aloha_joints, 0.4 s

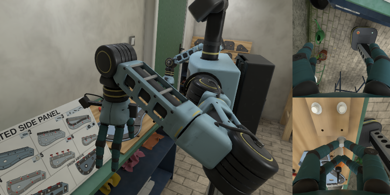R joints 52 118 -83 110 -65 59 -3, 260 -507 914, 7 24 -97, -96 27 0, 7, tips 18 -11 131, 19 12 131, -19 6 130, -19 -5 130. L joints 104 107 -74 130 -73 115 -63, 272 409 1124, 0 0 -100, 0 -100 0, 112, tips 19 66 131, 19 -66 131, -19 -66 131, -19 66 131. Torso joints 724. Base. Camera 118 825 1444, 19 -90 -38, -97 -22 5
[1.815, 1.866, -1.284, 2.272, -1.272, 2.011, -1.107, 1.00, 0.019, 0.066, 0.131, 0.019, -0.066, 0.131, -0.019, -0.066, 0.131, -0.019, 0.066, 0.131, 0.914, 2.068, -1.451, 1.925, -1.130, 1.024, -0.044, 0.06, 0.018, -0.011, 0.131, 0.019, 0.012, 0.131, -0.019, 0.006, 0.130, -0.019, -0.005, 0.130, 0.724, 0.000, 0.000, 0.000]

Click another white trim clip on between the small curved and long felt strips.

[1.815, 1.865, -1.285, 2.272, -1.273, 2.010, -1.107, 1.00, 0.019, 0.066, 0.131, 0.019, -0.066, 0.131, -0.019, -0.066, 0.131, -0.019, 0.066, 0.131, 0.951, 2.086, -1.137, 2.079, -1.108, 1.259, 0.234, 0.00, 0.019, 0.002, 0.125, 0.019, -0.007, 0.121, -0.019, -0.011, 0.121, -0.019, 0.011, 0.120, 0.725, 0.000, 0.000, 0.000]
